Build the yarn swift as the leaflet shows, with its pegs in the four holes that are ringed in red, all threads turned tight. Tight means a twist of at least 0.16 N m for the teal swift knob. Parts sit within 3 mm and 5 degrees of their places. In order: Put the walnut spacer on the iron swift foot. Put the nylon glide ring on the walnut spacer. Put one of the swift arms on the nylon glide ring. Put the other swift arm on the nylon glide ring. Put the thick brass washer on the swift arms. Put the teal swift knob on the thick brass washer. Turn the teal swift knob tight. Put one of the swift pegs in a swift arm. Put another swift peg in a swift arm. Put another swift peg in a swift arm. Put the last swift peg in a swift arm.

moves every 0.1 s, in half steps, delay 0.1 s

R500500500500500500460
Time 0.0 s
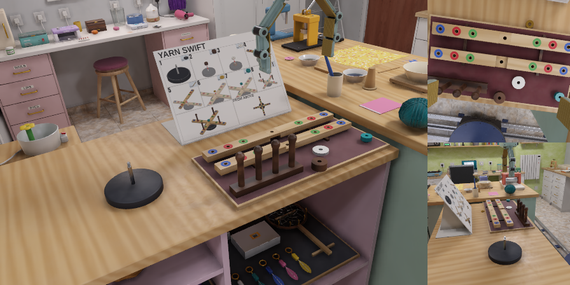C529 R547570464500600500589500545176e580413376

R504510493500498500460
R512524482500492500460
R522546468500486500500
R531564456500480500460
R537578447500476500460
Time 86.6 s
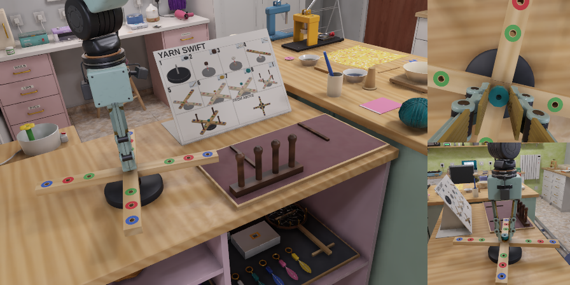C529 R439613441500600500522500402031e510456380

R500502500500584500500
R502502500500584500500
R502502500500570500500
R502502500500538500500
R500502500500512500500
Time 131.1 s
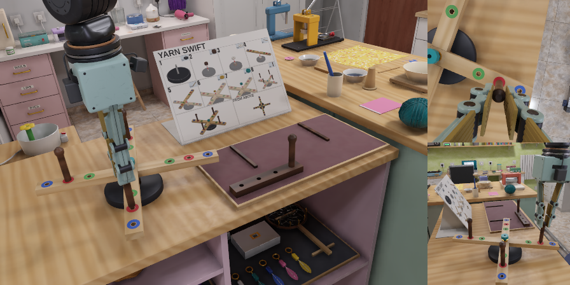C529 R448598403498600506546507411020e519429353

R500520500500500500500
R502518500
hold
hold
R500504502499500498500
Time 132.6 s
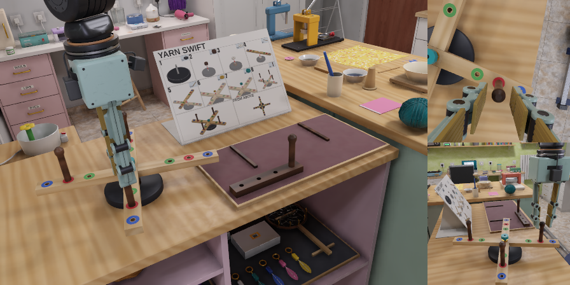C529 R447597404500600501546501411040e518431356

R503460503
R521450509
R539458517
R567476530
R589496539
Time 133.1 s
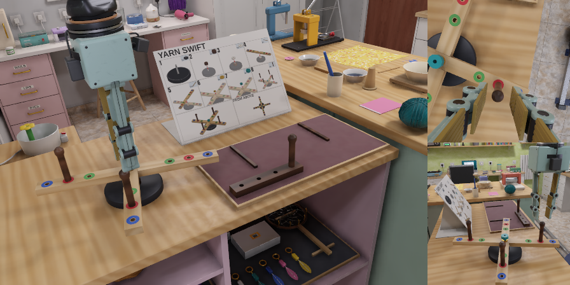C529 R451588406500600501546501411040e524426354

R603510544
R605510545
R605510545
R604510547
R605512545
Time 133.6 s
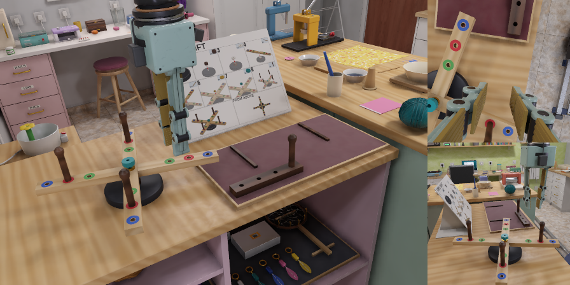C529 R477589417499600501546501411040e539420360

R604512547
R606510545499500496500
R604510547
R604512547
R605512545
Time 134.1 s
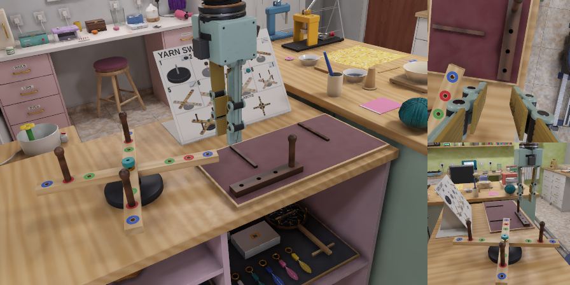C529 R505592429498600500546500411040e553417369

R606512545
R602512546
R599514544
R586522538
R560534526
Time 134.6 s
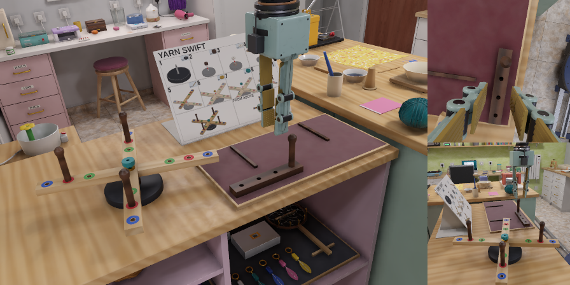C529 R532595441498600500546500411040e567417378

R531544516501500496500
R511546507
R503542503
R500524500
hold
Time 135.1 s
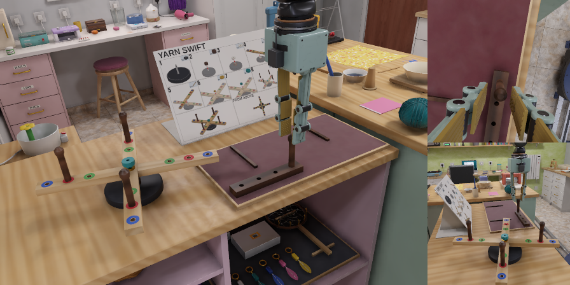C529 R541606445499600499546500411040e569423387

R498500500
hold
R500502500
hold
hold
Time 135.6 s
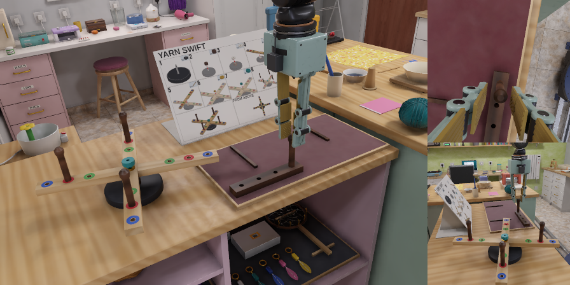C529 R541607445500600500546500411040e568423387

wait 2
R500500498
R503500497500500500470
R503500497
R500500498
hold
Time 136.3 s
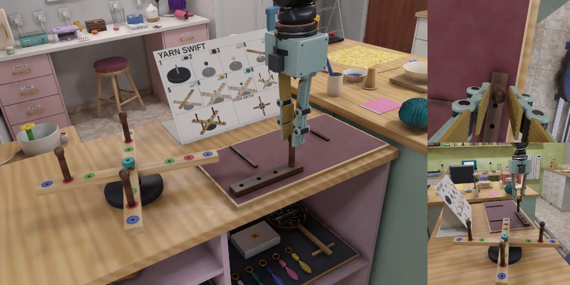C529 R542607444500600500546500411023e568423387

hold
hold
R500498500
R500480500
R498460500
R488440499
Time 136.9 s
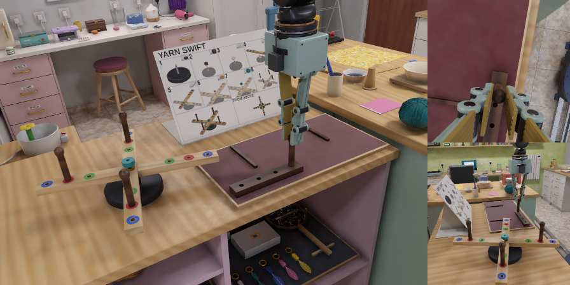C529 R541606444500600500546500411020e569422386

R471434501
R439448504
R410470508
R389490509
R385492508
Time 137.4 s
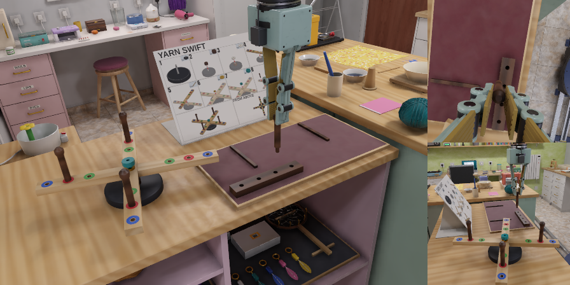C529 R530592445501600500546500411019e566418378

R385492508
R383492508
R383492508
R386494506
R390496507
